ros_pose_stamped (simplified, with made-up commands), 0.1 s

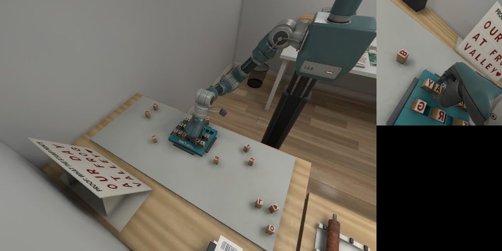R 493 -349 879, -5 2 -100, 100 -4 -5, 10, tips 15 27 125, 16 60 126, 7 45 63, -10 43 56, -22 42 51. Base. Camera 947 -89 1572, -56 -38 -74, -52 85 -4
pose: {position: {x: 0.4935, y: -0.3494, z: 0.8788}, orientation: {x: -0.720, y: -0.693, z: 0.010, w: 0.022}}
gripper: {position: 0.0105}
thumb: {thumb_x: 0.0153, thumb_y: 0.0270, thumb_z: 0.1246}
index: {index_x: 0.0163, index_y: 0.0603, index_z: 0.1259}
middle: {middle_x: 0.0066, middle_y: 0.0447, middle_z: 0.0628}
ring: {ring_x: -0.0101, ring_y: 0.0434, ring_z: 0.0556}
little: {little_x: -0.0219, little_y: 0.0415, little_z: 0.0507}
base: {forward: 0.0000, left: 0.0000, turn_left: 0.000}

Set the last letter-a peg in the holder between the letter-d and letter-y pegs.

pose: {position: {x: 0.4935, y: -0.3500, z: 0.8800}, orientation: {x: -0.720, y: -0.693, z: 0.010, w: 0.022}}
gripper: {position: 0.0130}
thumb: {thumb_x: 0.0154, thumb_y: 0.0257, thumb_z: 0.1246}
index: {index_x: 0.0164, index_y: 0.0615, index_z: 0.1259}
middle: {middle_x: 0.0066, middle_y: 0.0447, middle_z: 0.0631}
ring: {ring_x: -0.0103, ring_y: 0.0437, ring_z: 0.0553}
little: {little_x: -0.0214, little_y: 0.0411, little_z: 0.0514}
base: {forward: 0.0000, left: -0.0002, turn_left: 0.000}
